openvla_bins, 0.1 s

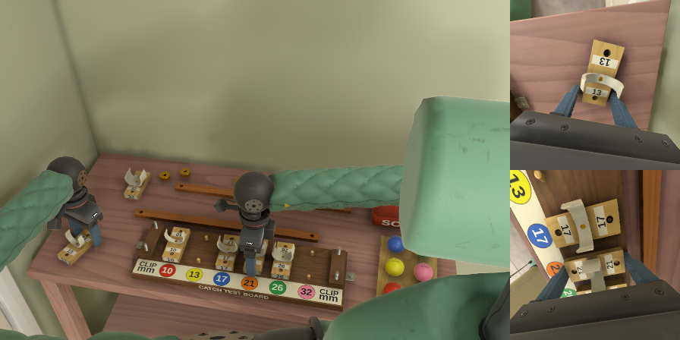R 1 201 1248, 2 74 67, 19 -66 73, 95. L -425 167 1323, 2 74 67, -86 -33 39, 56. Base. Camera 1022, -1 -74 -67

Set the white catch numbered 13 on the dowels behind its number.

128 128 128 128 128 128 199 128 128 128 128 128 128 74 128 128 128
